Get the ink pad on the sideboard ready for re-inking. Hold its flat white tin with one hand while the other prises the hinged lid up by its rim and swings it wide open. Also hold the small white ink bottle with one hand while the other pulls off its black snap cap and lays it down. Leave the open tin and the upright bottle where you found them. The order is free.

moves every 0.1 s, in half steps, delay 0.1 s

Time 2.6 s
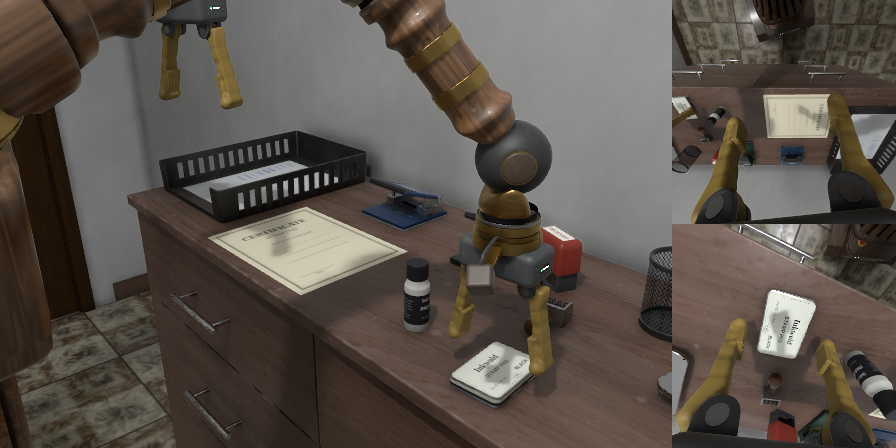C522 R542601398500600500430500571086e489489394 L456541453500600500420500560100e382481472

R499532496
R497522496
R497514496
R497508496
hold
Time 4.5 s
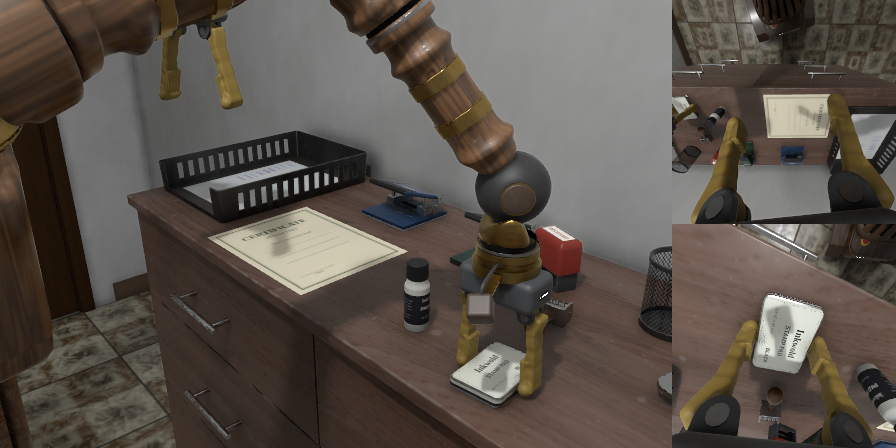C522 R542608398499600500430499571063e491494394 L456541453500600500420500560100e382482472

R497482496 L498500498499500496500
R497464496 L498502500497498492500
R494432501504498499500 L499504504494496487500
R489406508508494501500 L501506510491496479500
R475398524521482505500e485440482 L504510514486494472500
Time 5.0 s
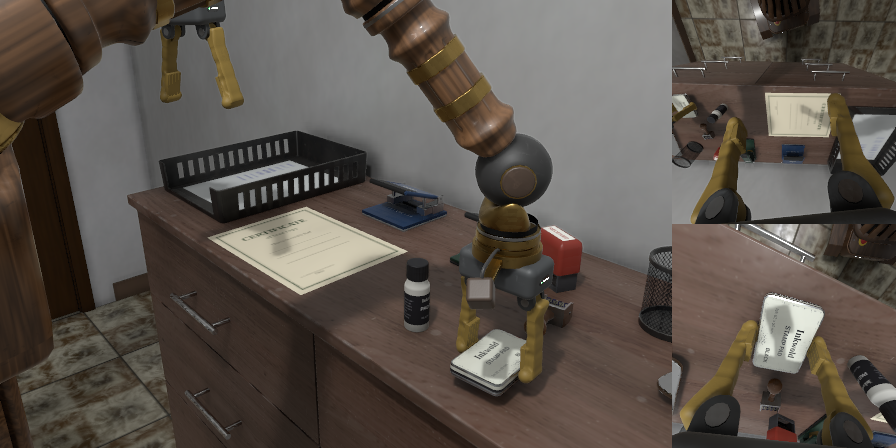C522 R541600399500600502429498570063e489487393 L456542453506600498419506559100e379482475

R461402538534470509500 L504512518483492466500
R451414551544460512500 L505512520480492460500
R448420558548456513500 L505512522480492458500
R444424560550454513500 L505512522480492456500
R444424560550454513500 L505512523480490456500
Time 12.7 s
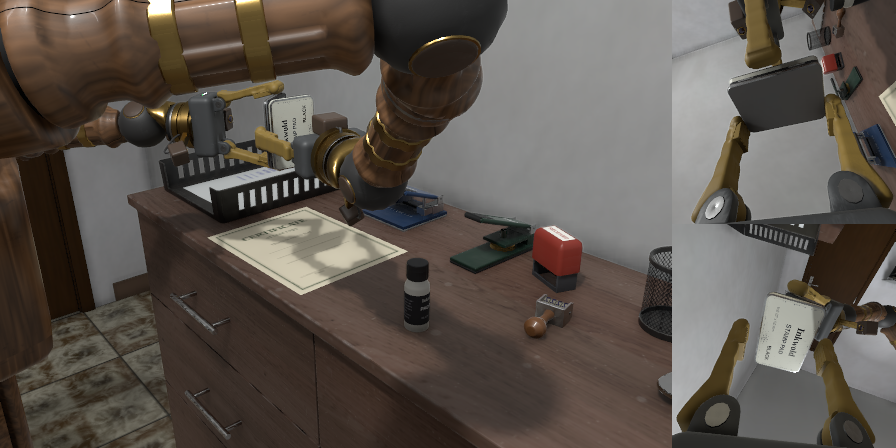C522 R485553460457500590410500457082e511504349 L480553469597499474501600500093e350556484

R494498503502488500500e493492562
R491498509502472500500
R490498512500456500500
R489498510500446500500
R486500500498438500500
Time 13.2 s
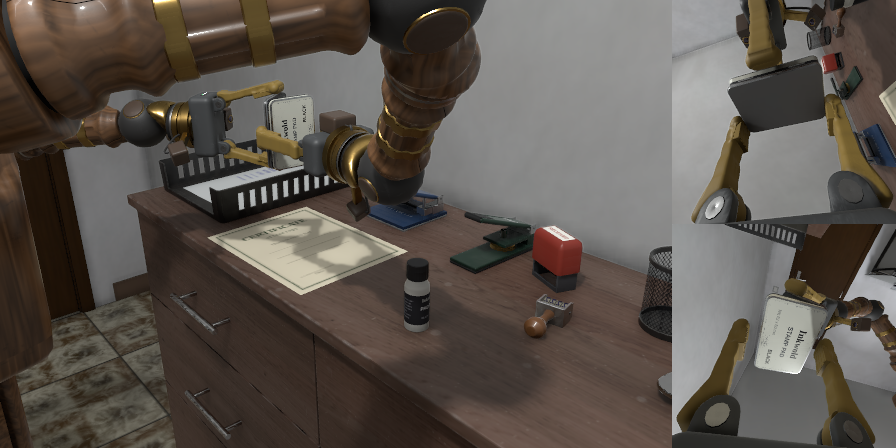C522 R484553462444499583417500444082e510502355 L480553469597499474501600500093e350556485

R484500488498434498500
R484500476498434498500
R489500463498436498500
R495500450498442500500
R502498441500446500500
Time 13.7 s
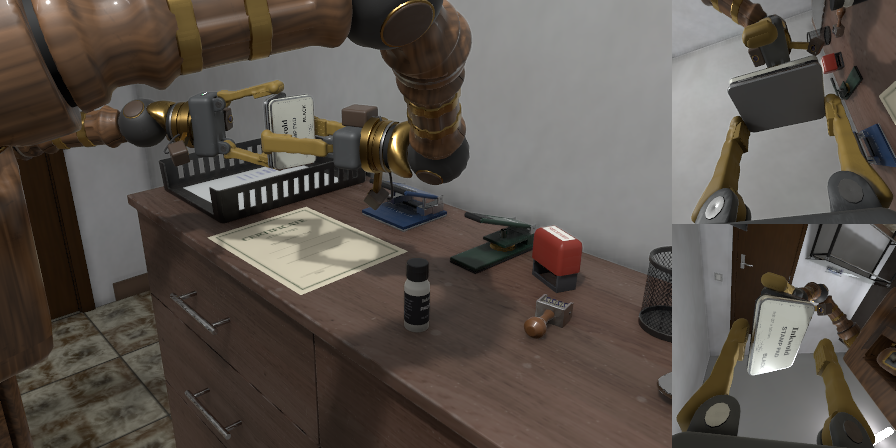C522 R482553458412500547453500412082e505504375 L480553469597499474501600500093e350556485

R507496434500456500500
R508496428500466500500 L499494496
R505498423500480500500
R499498419
R481498422
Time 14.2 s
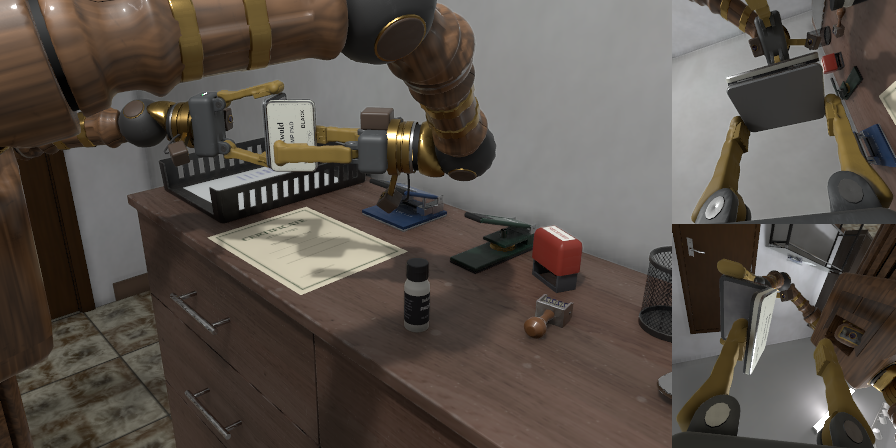C522 R484553446404500526474500404082e504506377 L480553469597499474501600500093e350556485

R464498428e507486477
R449498442e504488485
R444498457
R446498473
R455498484
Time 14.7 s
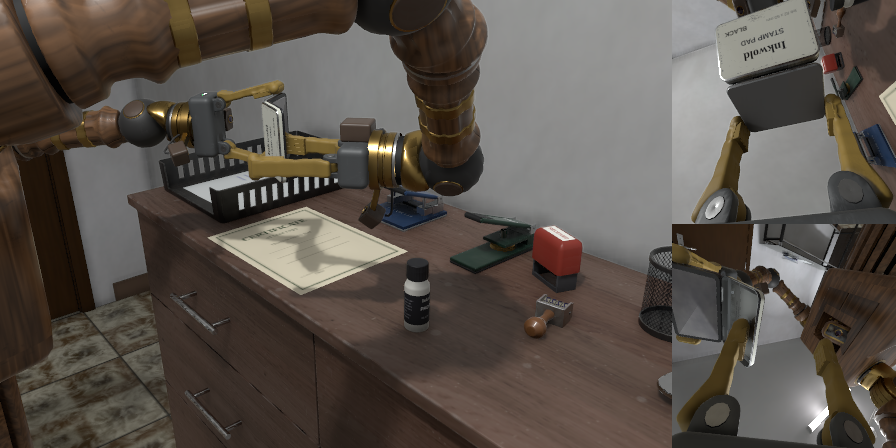C522 R476553435403500526474500403082e507500367 L480553469597499474501600500093e350556484

R470498490
R485498496498498500511
R506498501490500501500
R521498509478500505517
R531498522455500512500
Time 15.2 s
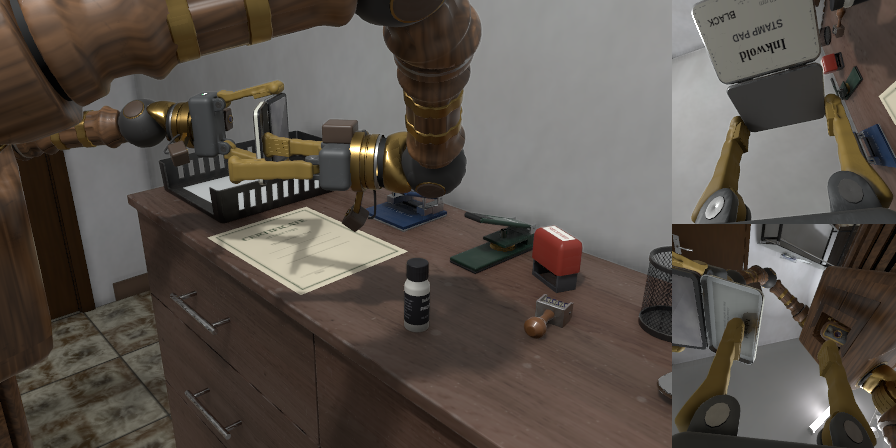C522 R473553434403500525475497403097e507498366 L480553469597499474501600500093e350556484

R531498536434500517500
R525498547416500522500
R516498554406500523500
R510496557403500526500
R506496558401500526500
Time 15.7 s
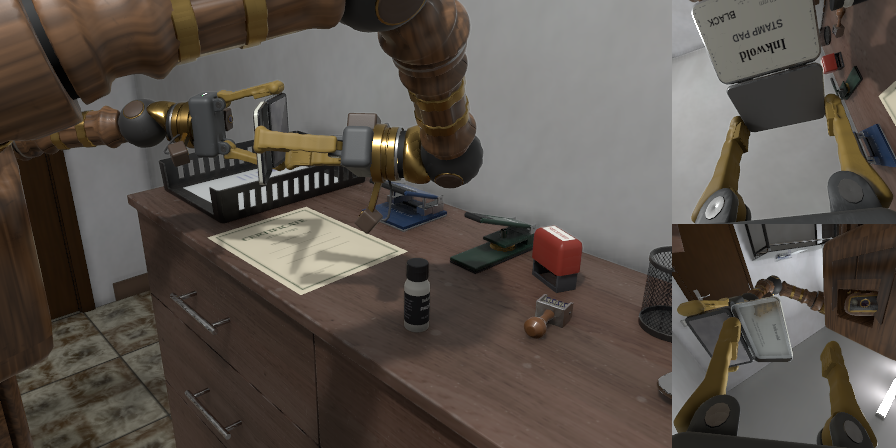C522 R479553443403500525478448417100e504500375 L480553469597499474501600500093e350556485

R506496558401500526500
R506496556401500526500
R504496554403500526500
R503496550408500523500
R499496538426500519500
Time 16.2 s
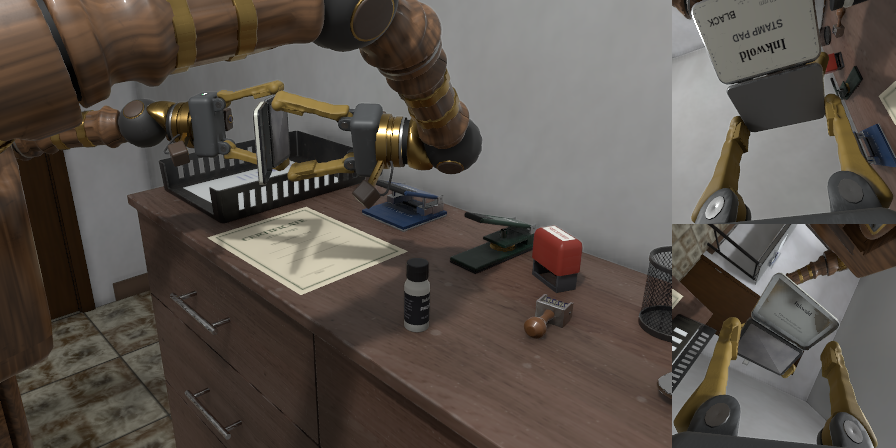C522 R481553455403500524493405470100e498505388 L480553469597499474501600500093e350556485

R497498525447500513500
R495496511469502508500
hold
hold
hold
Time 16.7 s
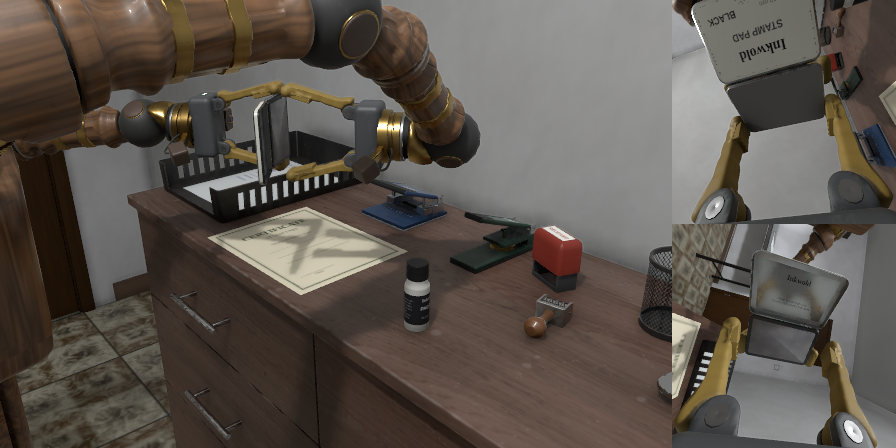C522 R482553460403500524500400500100e495509393 L480553469597499474501600500093e350556484

hold
R490498497500508500500e490532518
R482498499500514500500
R474498502500514498500
R472498502500510498500
R474498502
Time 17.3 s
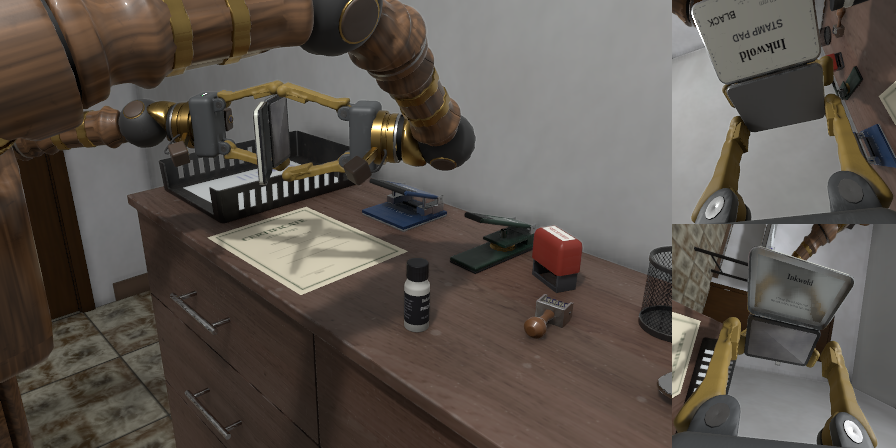C522 R480553461404500529500400500100e495506392 L480553469597499474501600500093e350556485

R480498501500504500500
R486498498
R490498497
hold
hold
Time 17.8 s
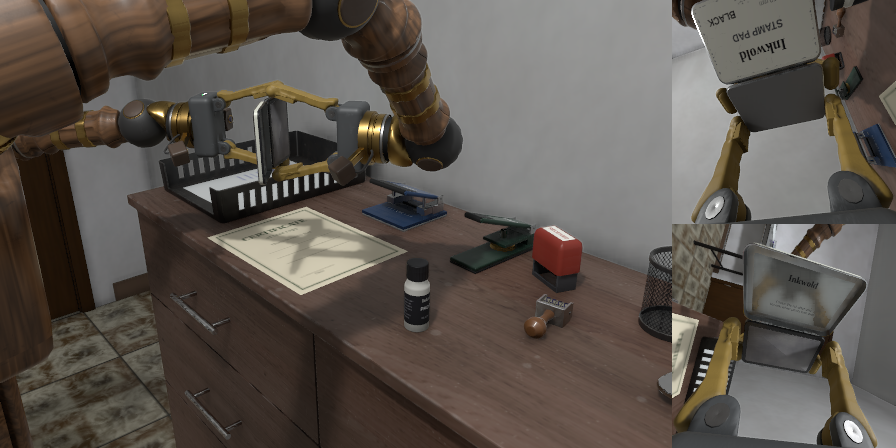C522 R477553462405500532500400500100e495503392 L480553469597499474501600500093e350556485

hold
R495498495500500500480
hold
hold
hold
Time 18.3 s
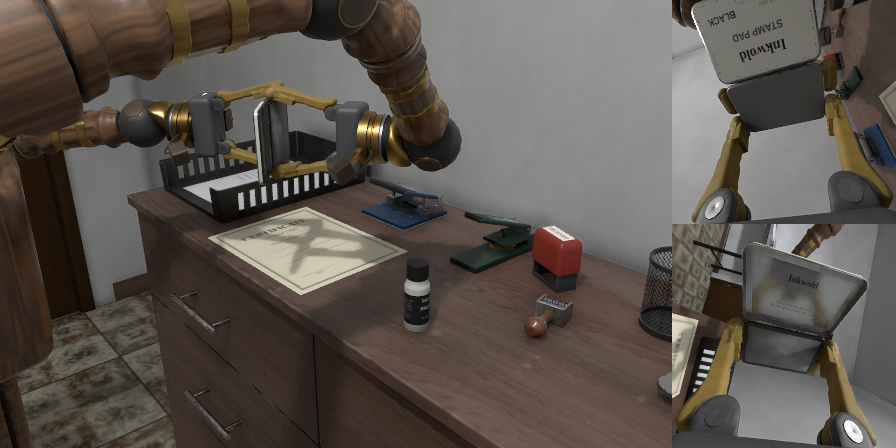C522 R477553462405500532500400500093e495503392 L480553469597499474501600500093e350556485

hold
hold
L497492494500498500510
hold
hold
hold
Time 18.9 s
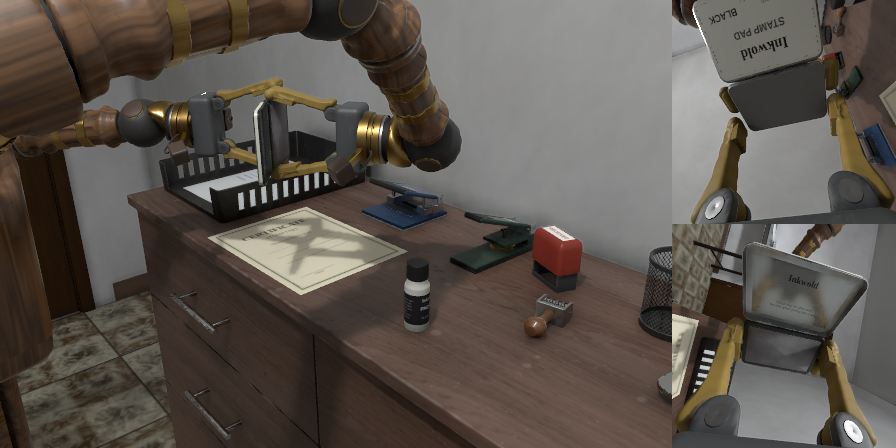C522 R476553462405500532500400500093e495503392 L480553469597499475501600500100e350556485

R503496494 L495496493
R517496490 L487496496
R536498483496504499500 L474494500
R553500474489510495500 L456494504e477516493
R558502466477520493500 L445494508
R555506460464532491500 L437494509
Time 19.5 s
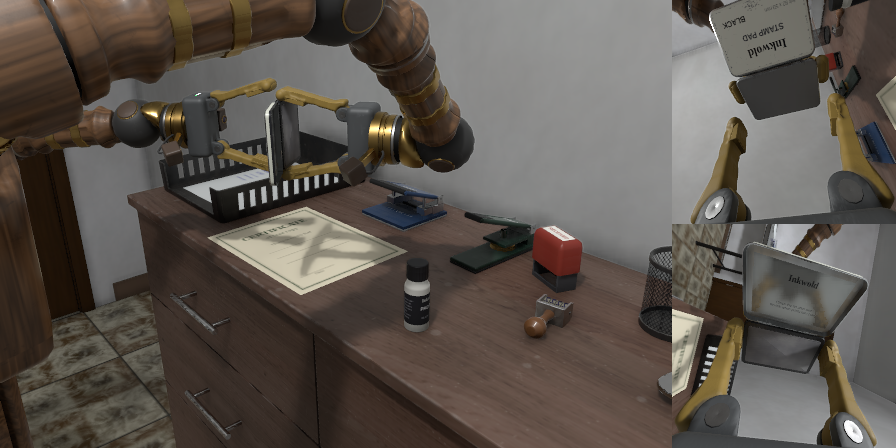C522 R482554460406501533500400502093e496504391 L477553470597499475501600500100e346556485

R544510457456540490500 L441494508
R540512454450544489500 L452496507
R540514454450544487500 L468496502
R540514452448544487500 L484496498
R540514452448544487500e480442487
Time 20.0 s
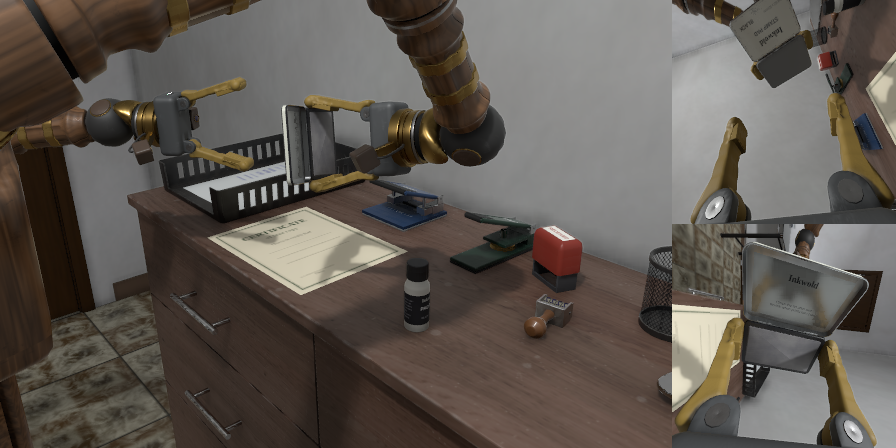C522 R492556452418520554498405531093e499490380 L467553473597499475501600500100e336557486

R538512452448546487500e473442496
R538512452448546487500e467446507
R538512452448546487500e462450514
R539514450448546487500e459456524
R539514450448544487500e454462533
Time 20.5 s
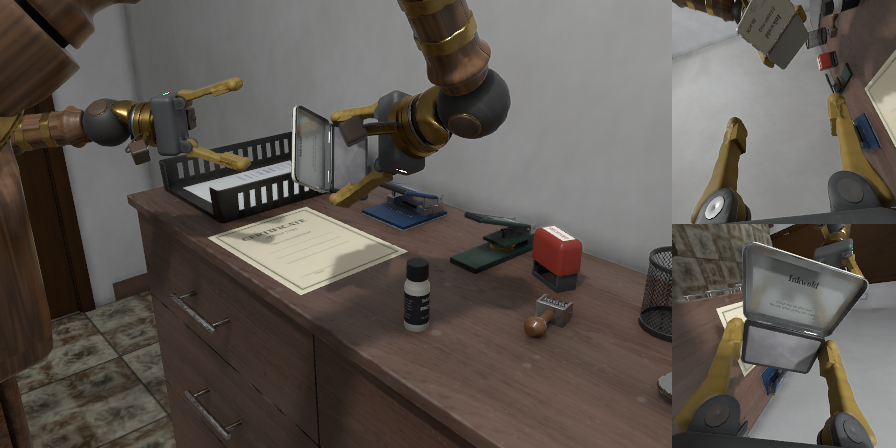C522 R500559444440548564505422563093e493473374 L466553473597499475501600500100e335557485

R541514448450544487500e452470543
R543516445450544487500
R546522441448546487500
R552528436448546489500
R557534431448546487500
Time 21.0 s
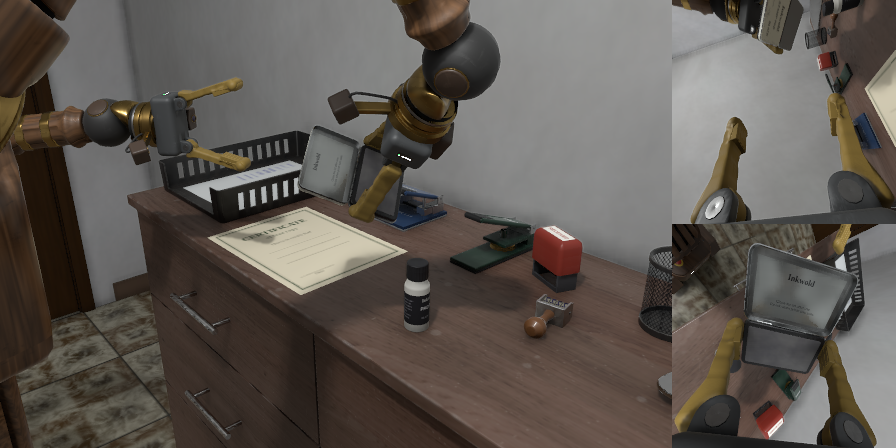C522 R510564432467576555525451583093e480462380 L466553473597499475501600500100e335557485

R564540424448546487500
R569546420448546487500
R575554415448544487500e492570586
R580558410448544487500e502588587
R582562408448544487500e510602583
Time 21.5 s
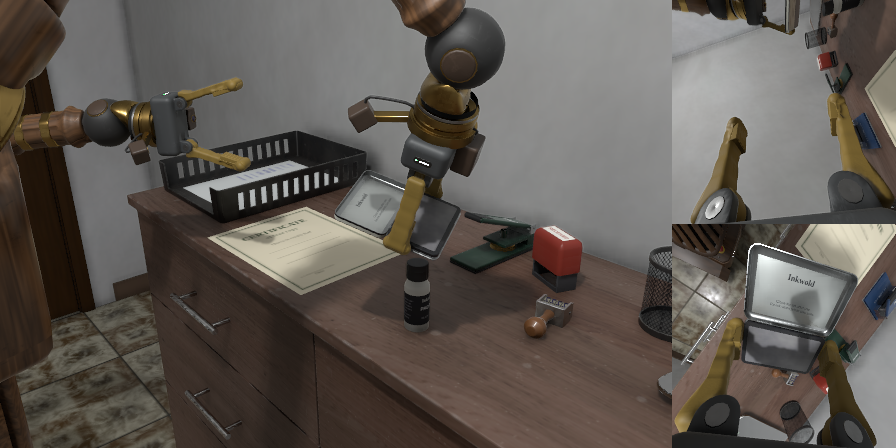C522 R522572419486593534547476585093e475465389 L466553473597499475501600500100e335557486

R579570412452542487500e521614574
R569580420458538488500e529624563
R552594438468528490500e535628550
R531604459479518495500
R513600478
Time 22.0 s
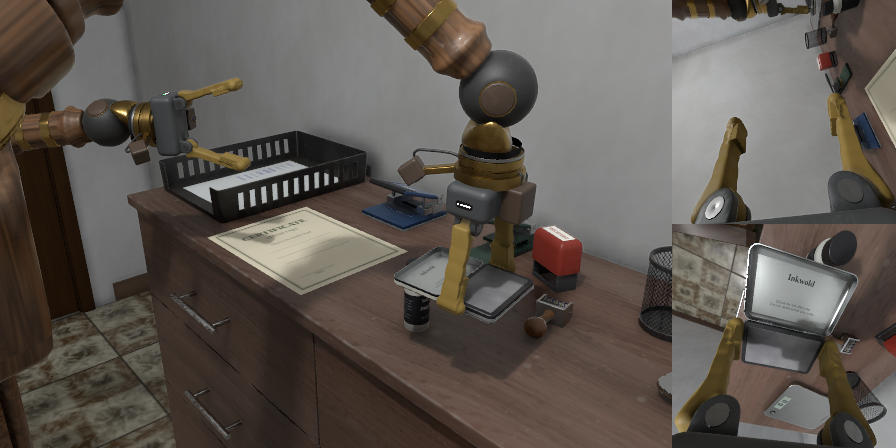C522 R538589402499600503570498572093e479485402 L466553473597499475501600500100e335557486

R502582488
R499554494
hold
R497510496
hold
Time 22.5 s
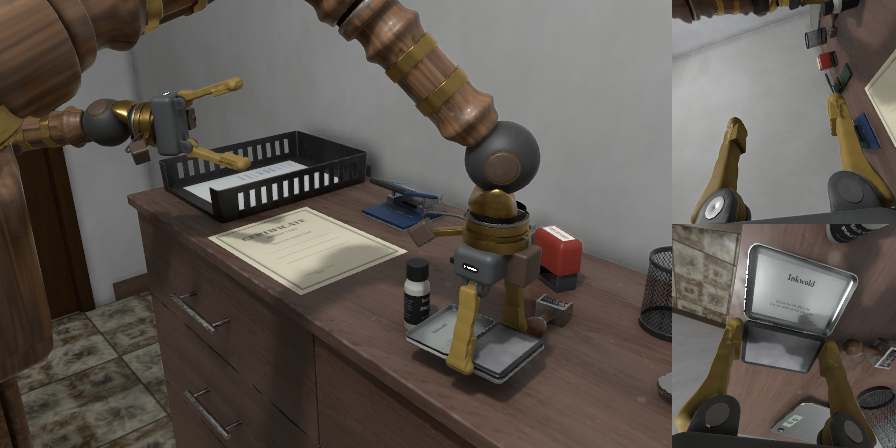C522 R539602401500600500571500570093e483493402 L466553473597499475501600500100e335557486

hold
hold
R497508496
R497518496
R497526496
R498528498
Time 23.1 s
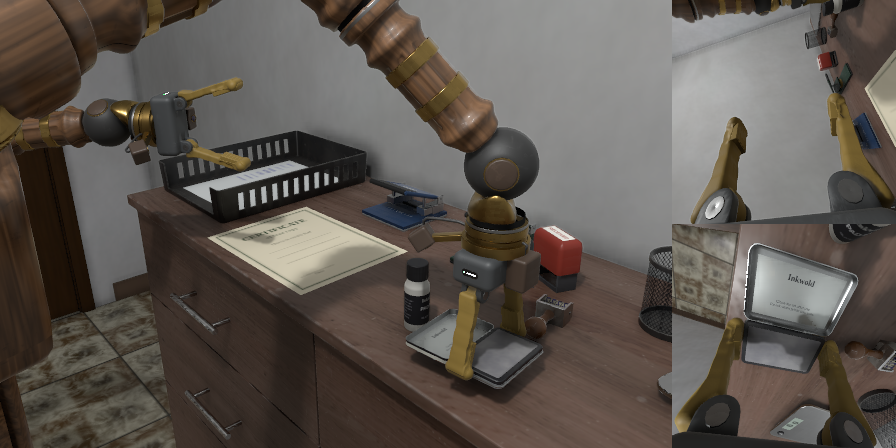C522 R539604401500600500571500570093e483494402 L466553473597499475501600500100e335557486

R498526498
R497522496
R497514496
R497508496
hold
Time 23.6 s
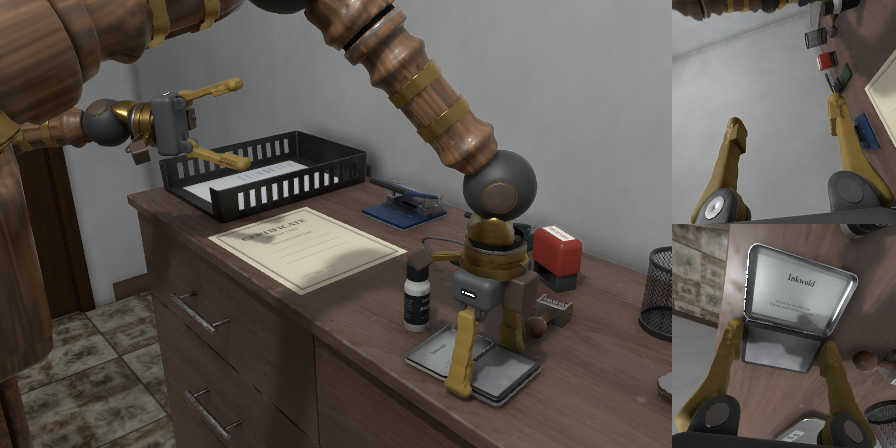C522 R539609401499600500571500570093e485498402 L466553473597499475501600500100e335557486

hold
hold
R497498496500500500510 L504494487499500508500
L508494483498500516500
R499490496 L511492478497498525500
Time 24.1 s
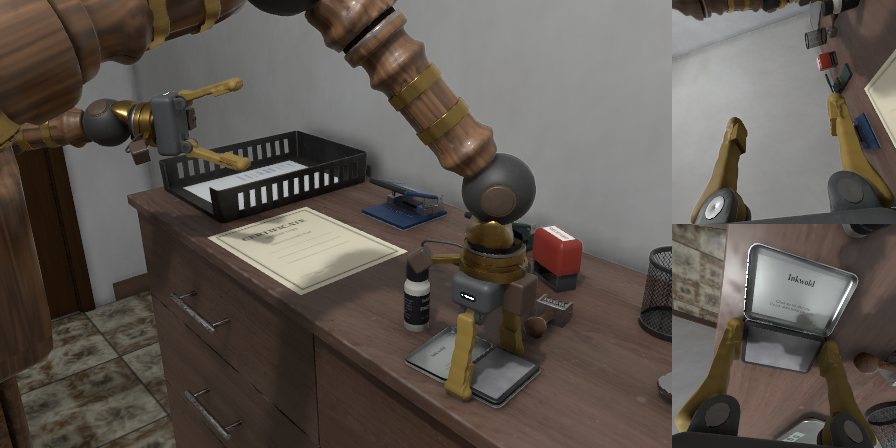C522 R539610401500600500571500570095e485498402 L466553473597500475500600500100e335556486

R500482498502502500500 L511496474496496529500
R500474498504502501500 L509498481494494531500
R498460498505502503500 L510500482495492539500
R496428499509504505500 L514504484495490549500
R490404503516506510494e496458486 L516506484492488560500
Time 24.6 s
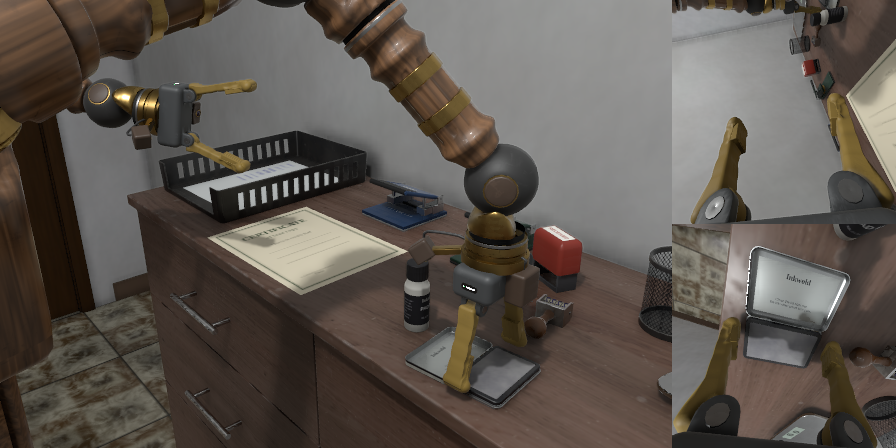C522 R539606401499600501572500570100e485496401 L469554470596517477481598495100e344519496

R484396512529512518500e508452471 L518506487493486564500
R475410522538518527487 L518506485491486566500
R470432530547522532500 L522506483491486566500
R465448537551522535493 L523508479491486568489e595440428
R463458540553522535500 L525508474491486568500e591482443
